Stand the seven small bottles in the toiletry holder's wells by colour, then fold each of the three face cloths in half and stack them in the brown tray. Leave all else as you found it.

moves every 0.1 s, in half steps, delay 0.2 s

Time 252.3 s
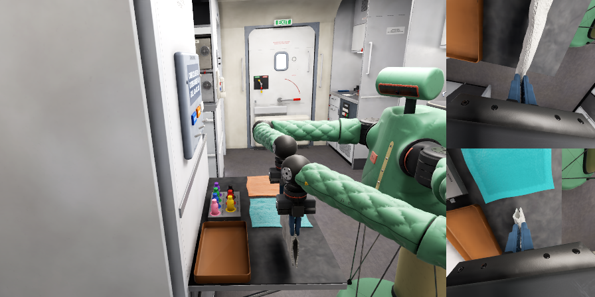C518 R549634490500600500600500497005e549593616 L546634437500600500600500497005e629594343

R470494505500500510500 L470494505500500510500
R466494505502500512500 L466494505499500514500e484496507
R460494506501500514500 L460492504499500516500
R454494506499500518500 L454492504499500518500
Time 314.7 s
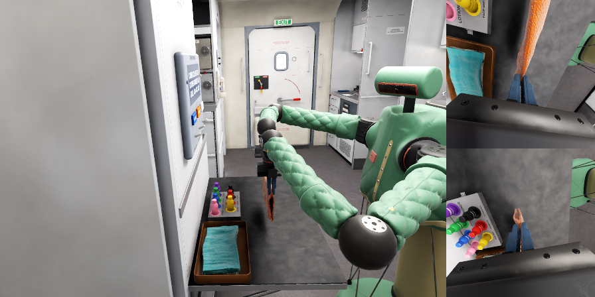C518 R543630552500600500600500497005e576582673 L540630499500600500600500496005e576600381

R491498422502500510500 L491498424502498510500
R491496424501500514500 L491498424501500516500e556498446
R491496428499500516500 L491496428499500516500
R491496430499500518500 L491496428499500516500
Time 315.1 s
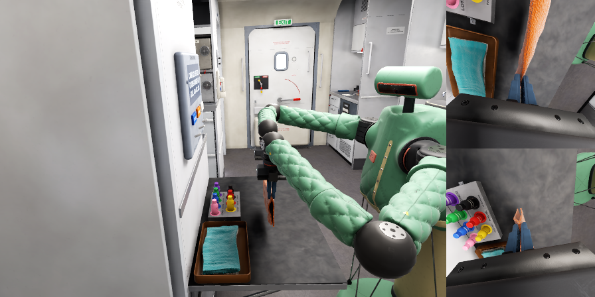C518 R540630537493600501600507497005e568579660 L537630484493600501600507496005e588599369

R491500430499500518500 L491498432499500518500
R489498428499500518500 L491496428499500518500
R489496430499500518500 L491496430501500518500
R489496432499500518500 L489496432501500518500
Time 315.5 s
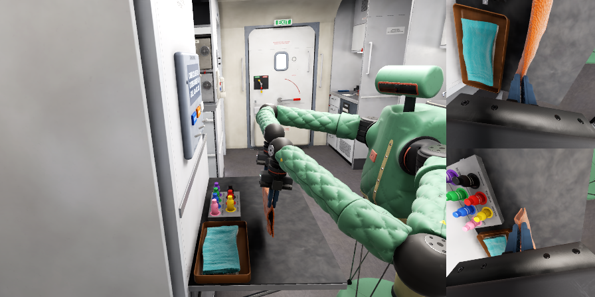C518 R538630522482598501598518497005e560577645 L535630470482598501598518496005e602599358

R483496433499500518500 L483496433499500516500
R475496435499500518500e479490429 L476496437499500516500
R464496443501500518500 L466496443499500518500e547500474
R454496450501500518500 L456496446499498518500
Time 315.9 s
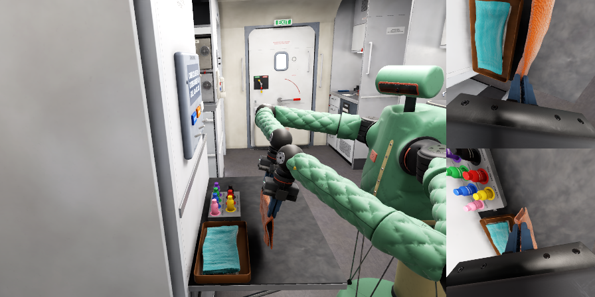C518 R534630506469595501595531496005e555574630 L531630454470595501595530496005e617600349

R444496460499500518500 L446494458501498518500
R437498472499500518500 L439496470501500518500
R433496485499498516500 L435496481499500518500
R430494493499498518500 L432496491499500518500
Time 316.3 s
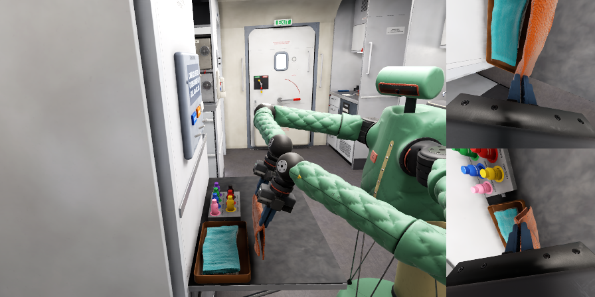C518 R521630495456590502590544497005e552572620 L518630442456590502590544497005e622600346

R432496499499500518500 L432496499499500516500
R434496503499500516500 L434494501499500516500
R438496504500500512500 L438494504499500514500e467506517
R444496504500500508500 L444496504
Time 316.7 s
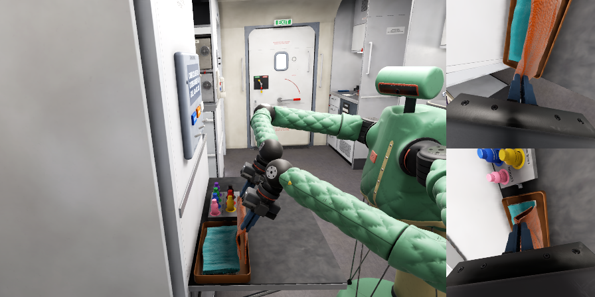C518 R505630494446584502584554497005e552573618 L502630440446584502584554497005e617603349

R448498504500500506500 L448498504500500504500
R448500504 L450500502
R452502502e495510482 L454502504
R458502502 L458504504
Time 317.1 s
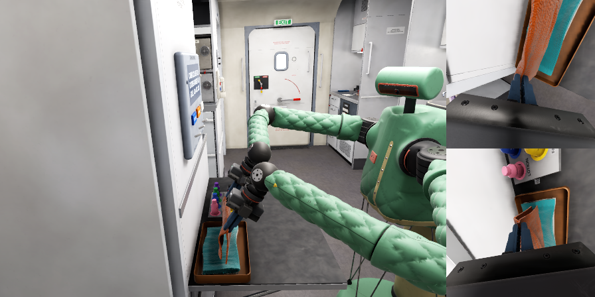C518 R492631494443582502582557497005e551574617 L490631441443582502582557497005e610603352

R462504503 L462504505
R464506505 L466504503
R470506505 L470506503
R474506503 L474506503
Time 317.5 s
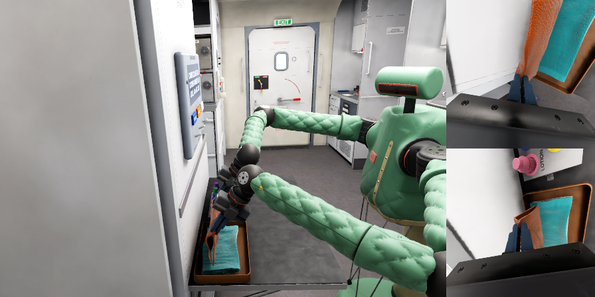C518 R483632495443582502582557497005e551575615 L481632441443582502582557497005e605604356

R478506503 L478506501
R482506503 L482504501
R486504501 L486502503
R488502502 L488500504500500502500
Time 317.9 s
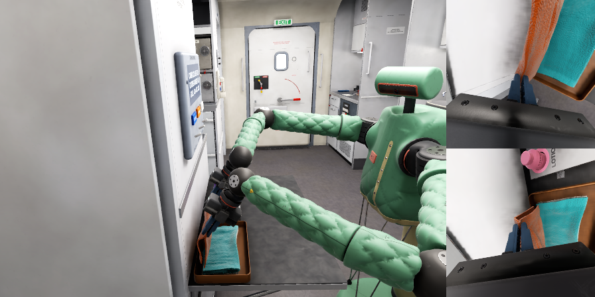C518 R478634495443582502582557497005e550577614 L476635441443582502582557497005e602606358

R492500502 L492500502
R496500502 L494500502
hold
hold
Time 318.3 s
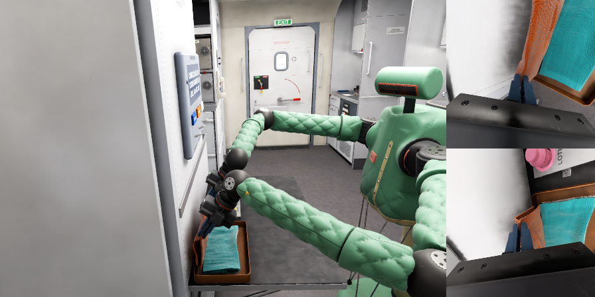C518 R475636495443582502582557497004e550578613 L473636441443582502582557497005e600606359

hold
hold
hold
R502496506 L504494502
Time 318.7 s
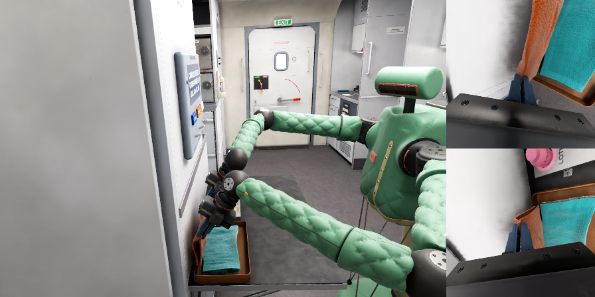C518 R475636495443582502582557497004e550578613 L473636442443582502582557497005e600606360

hold
R502494504 L502494504
hold
hold
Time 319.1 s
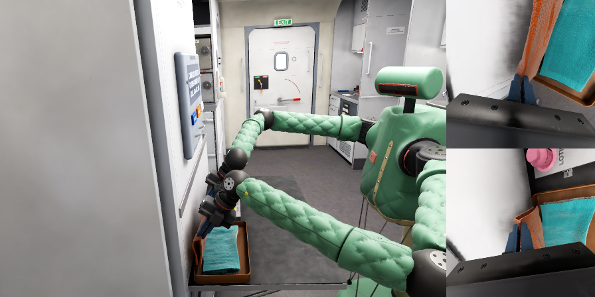C518 R474636495443582502582557497005e550578613 L473636442443582502582557497005e600606360

hold
hold
hold
hold
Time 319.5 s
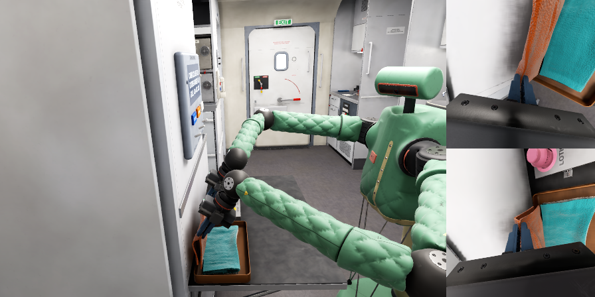C518 R474635495443582502582557497005e550578613 L473636442443582502582557497005e600606360

hold
hold
hold
hold
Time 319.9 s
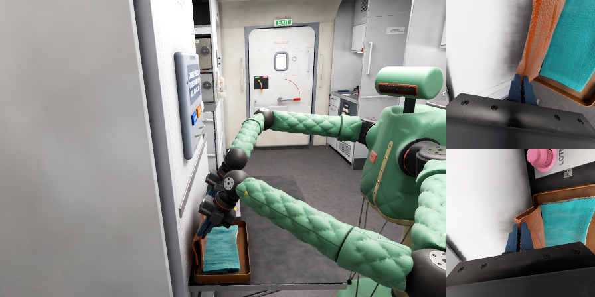C518 R474635495443582502582557497005e550578613 L473636442443582502582557497005e600606360

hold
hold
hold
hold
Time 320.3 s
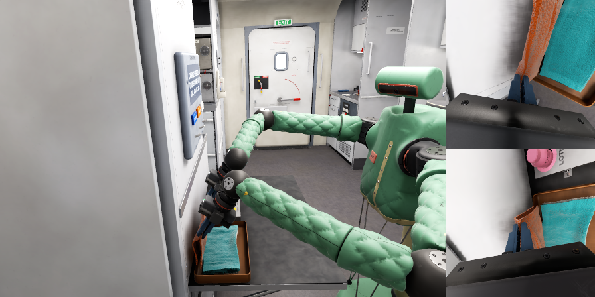C518 R474635495443582502582557497005e550578613 L473636442443582502582557497005e600606360

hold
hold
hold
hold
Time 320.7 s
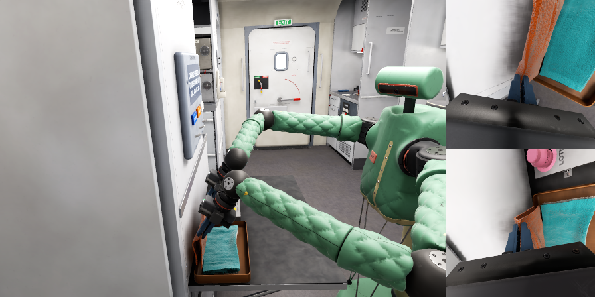C518 R474635495443582502582557497005e550578613 L473636442443582502582557497005e600606360

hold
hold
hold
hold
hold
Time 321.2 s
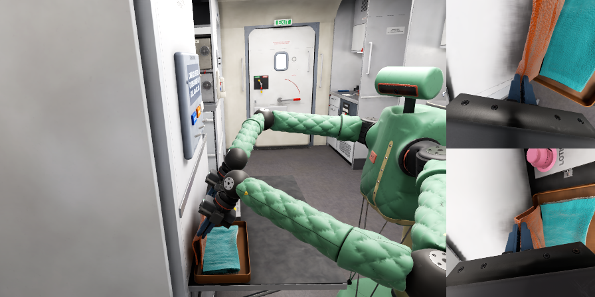C518 R474635495443582502582557497005e550578613 L473636442443582502582557497005e600606360

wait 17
R508498502 L508496500
R512500500 L512498500
R516504501 L516502501
R520508501 L520506501
R522512501 L524512501
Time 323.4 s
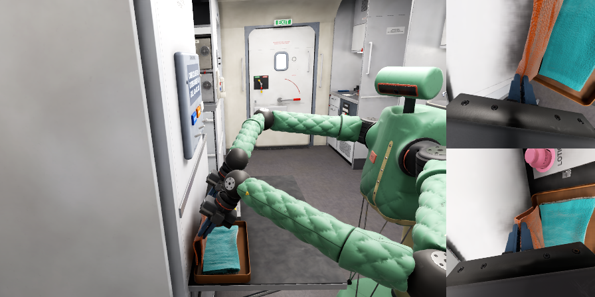C518 R476636495443582502582557497005e550578614 L474636442443582502582557497005e601606359

R524514501 L524514501
R526516501 L524516501e506502496
R526516501 L526516501e508502494
R524514503 L526514501
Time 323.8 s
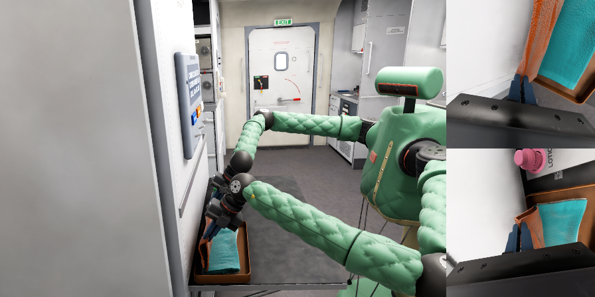C518 R481639495443582502582557497005e550579615 L479639441443582502582557497005e605607356

R524516503 L524514503
R524516501 L524514501
R524518501 L524518501
R524516501 L524518501
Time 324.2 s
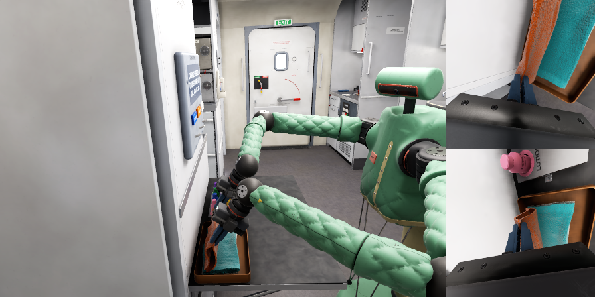C518 R486644495443582502582557497005e550582615 L484644441443582502582557497005e608608354

R522516503 L522516501
R524518503 L522516501
R524520501 L522518501
R522520501 L522518501
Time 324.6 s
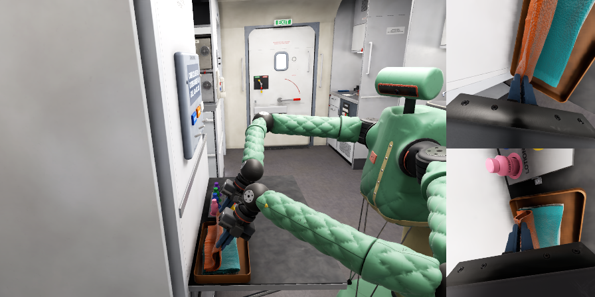C518 R491649495443582502582557497005e550584616 L489649441443582502582557497005e611609352

R522520501 L522518503
R522520501 L522520503
R520518501e496512488 L522520501
R520518501 L522518501
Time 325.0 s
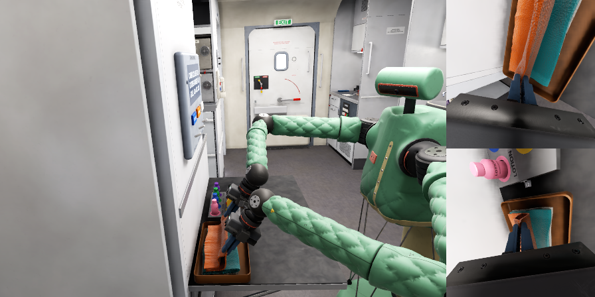C518 R495653495443582502582557497005e550586616 L493653441443582502582557497005e615610351

R522518501 L520518501
R520520503 L518520501
R516518503 L516518501
R514516503 L514514503
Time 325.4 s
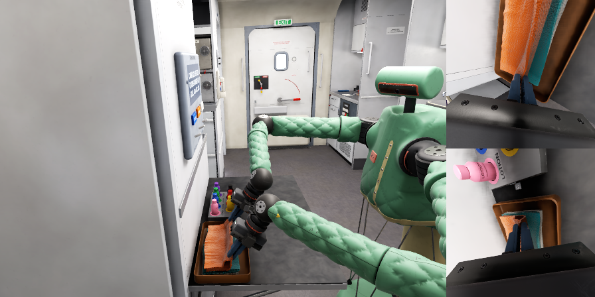C518 R499658494443582502582557497005e550588616 L497658441443582502582557497005e617611349

R512512500 L514512503
R512510500 L512510500
R510508502 L510506500
R508504502 L506504502
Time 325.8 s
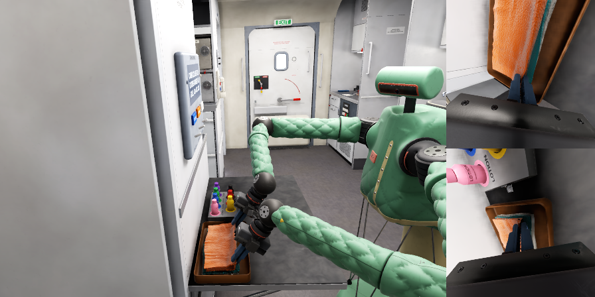C518 R502662494443582502582557497004e550590616 L500662441443582502582557497005e619612349

R504502502 L504502502
hold
hold
hold
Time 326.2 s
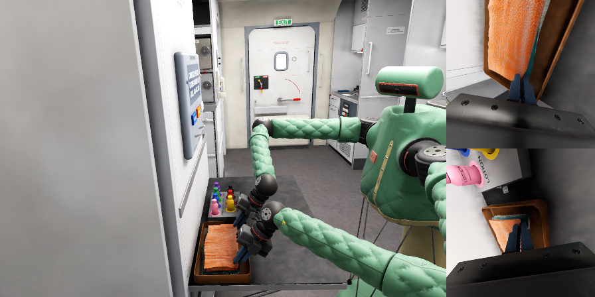C518 R503664494443582502582557497004e550591616 L501663441443582502582557497005e620613348

R502496502500500500515 L502496500500500500514
hold
hold
hold
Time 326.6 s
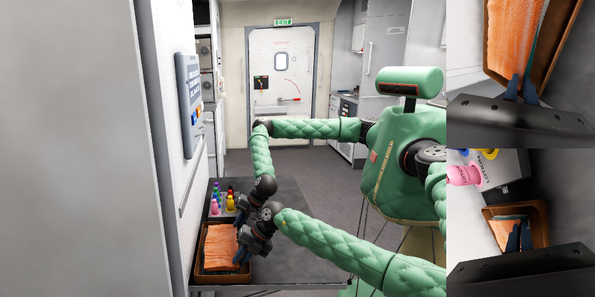C518 R503664494443582502582557497007e550591616 L501663440443582502582557497019e620612348

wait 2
R504494502 L504496502
R508492500 L506492502
R510488500 L508488502
R512484500 L512484502
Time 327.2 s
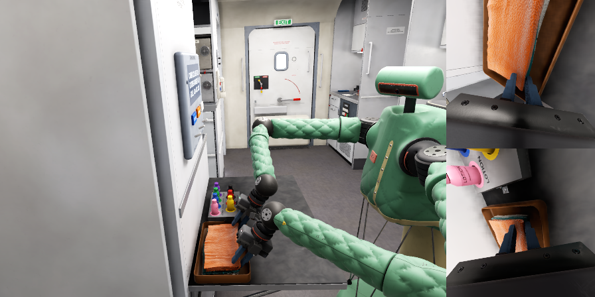C518 R503663494443582502582557497019e550590616 L501663440443582502582557497019e620612348

R516480503 L514482503
R518478503 L516480501
R520474501 L518478501
R524472501 L520476503
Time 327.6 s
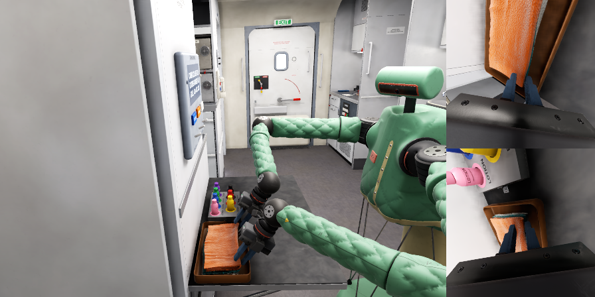C518 R506659494443582502582557497019e550588617 L504659440443582502582557497019e622611347

R530472501 L522474503
R534472501 L526472501
R538470499 L532472499
R544468500500500498500 L536472501500500496500
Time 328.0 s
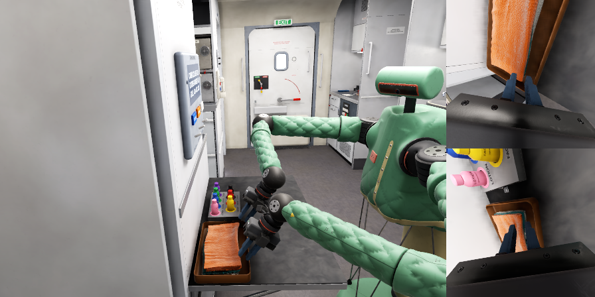C518 R513653494443582502582557497019e550585617 L509654440443582502582557497019e624609346

R548468504500500494500 L538470501500500494500
R554470508500500492500 L544470500500500492500
R555474516500500490509e504488508 L548474500498500490510
R557480524500500490500 L550476498498500490500e516484491
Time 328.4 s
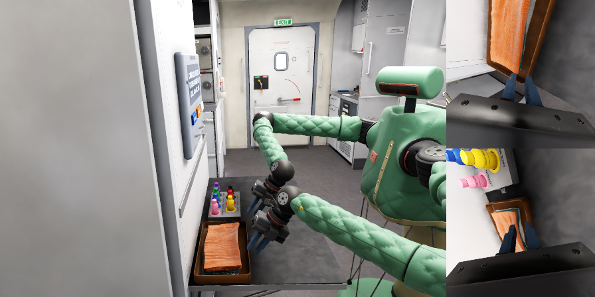C518 R522648495446584502584554497019e551582618 L517649440446584502584554498019e629607343

R559486532500502490521 L552478496500500490516
R559490536500502490500 L554482494500500490500
R555494538498500490511 L554488492500500490511
R551496538498500490500 L552492490498500490500
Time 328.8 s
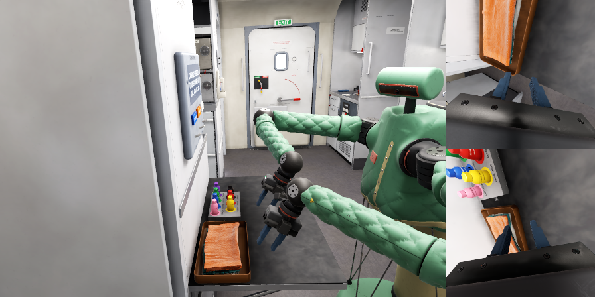C518 R536645502453588502588547497050e552580624 L530645438453588502588547497050e635603341

R549498536500500490510 L548494492498500490510
R547498536500500490500 L548496492500500492500
R547498534500500492509 L546496492500500492509
R545496534500500492500 L544496492500500492500
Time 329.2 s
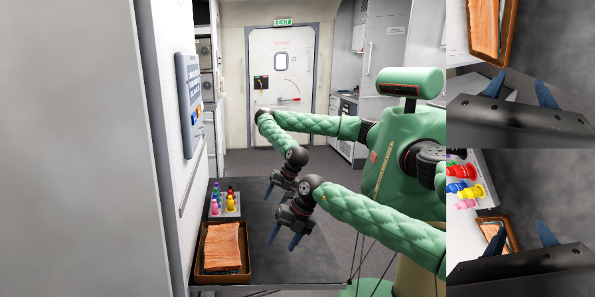C518 R546645509459591501591541497070e555581632 L540644436459591502591541497070e642601339

R543496532500500492508 L542496494500500492508
R539498530500500492500 L540496494498500492500
R535498527500500494508 L538496493498500494507
R533498525500500494500 L536498493500500494500
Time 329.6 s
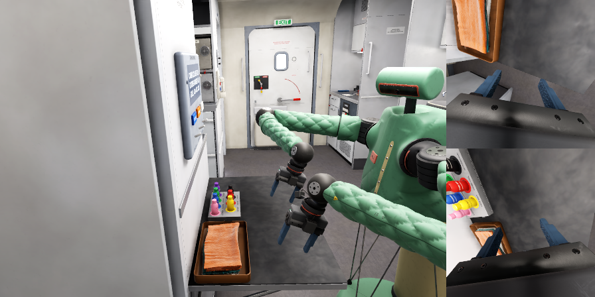C518 R555644516464593501593536497086e557582638 L549644434464593501593536497085e648600337

R533496525500500494506e507498518 L534498493500500494507
R531496523500500494500 L530496495500500494500
R529498521500500494505 L530496497500500494505
R527500521 L528496495498500496500
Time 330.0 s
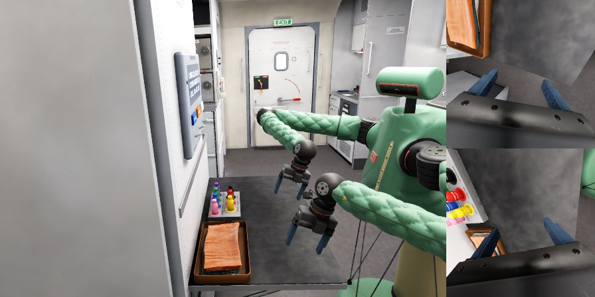C518 R562644521468595501595532497098e559581643 L556644432468595502595532497097e654599336

R523496519498502496505 L524496497498500496505
R523496517 L524496497500500496500
R521498515500500496503 L522496497500500496503
R519498515 L520496497500500496500
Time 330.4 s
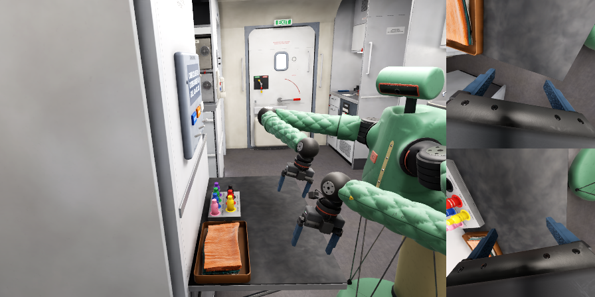C518 R566644524471596501595529496102e560582647 L560644431471596501596529497102e658598335

R518496513500500496503 L516496499500500496503
R516496511 L516496499
R512498510500500498500 L514496501
R512498508 L512496500500500498500
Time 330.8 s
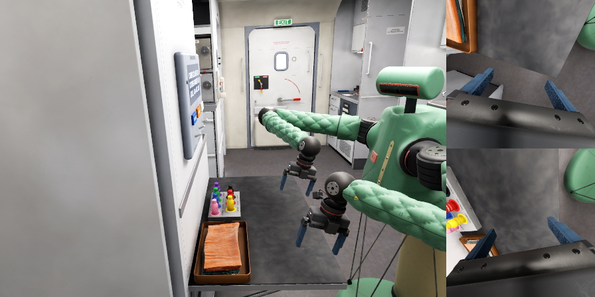C518 R570644526473596501596527497108e561582649 L564644430473596501596527497108e661597334

R508498506 L508498500
hold
hold
hold
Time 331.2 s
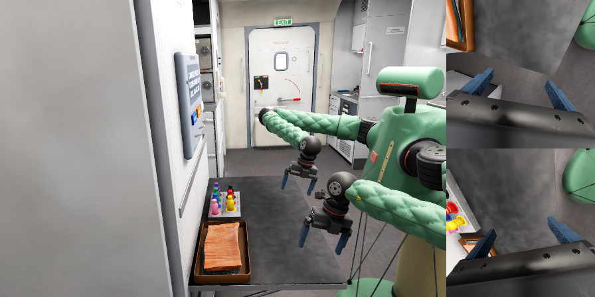C518 R571644527474596501596526497108e562583650 L565644430474597501597526497108e662597334

R504496502
hold
hold
hold
hold
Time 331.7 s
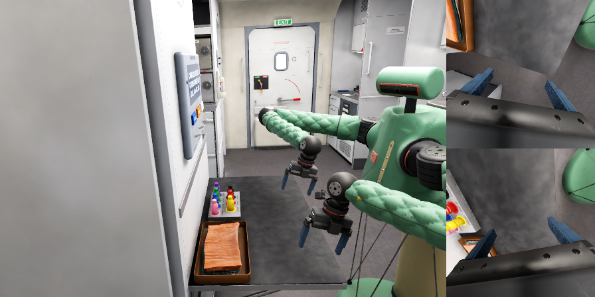C518 R571644527474596501596526497108e562582650 L565644430474597501597526497108e662597334

hold
hold
hold
hold
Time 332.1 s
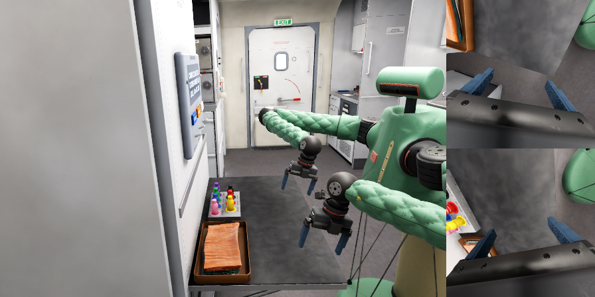C518 R571644527474596501596526497108e562582650 L565644430474597501597526497108e662597334

hold
hold
hold
hold
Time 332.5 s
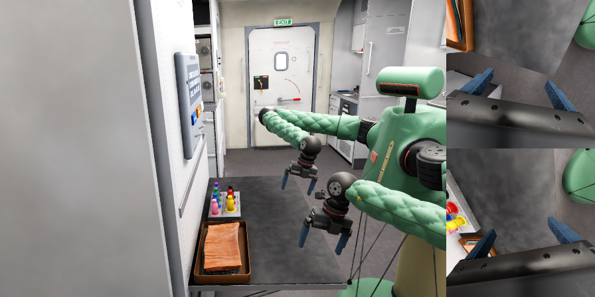C518 R571644527474596501596526497108e562582650 L565644430474597501597526497108e662597334

done
